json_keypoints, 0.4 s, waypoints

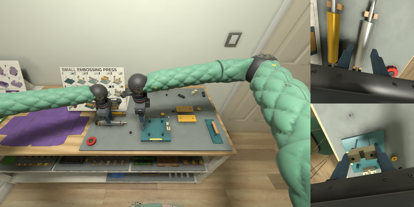R 561 73 157, 0 -1 -100, 100 0 0, 58. L 604 285 72, 0 -1 -100, -100 0 0, 41. Base. Camera 145 4 664, 71 0 -71, 0 -100 0
{"right": {"points": [560.6, 74.2, 277.2, 522.1, 73.4, 157.1, 599.7, 73.6, 157.3]}, "left": {"points": [603.9, 285.5, 192.4, 573.3, 284.8, 72.5, 634.0, 284.5, 72.3]}, "base": [0.0, 0.0, 0.000]}

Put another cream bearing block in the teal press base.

{"right": {"points": [560.2, 74.1, 266.1, 529.1, 73.3, 146.0, 591.7, 73.5, 146.2]}, "left": {"points": [604.1, 285.4, 192.3, 573.4, 284.7, 72.4, 634.2, 284.4, 72.3]}, "base": [0.0, -0.1, 0.000]}
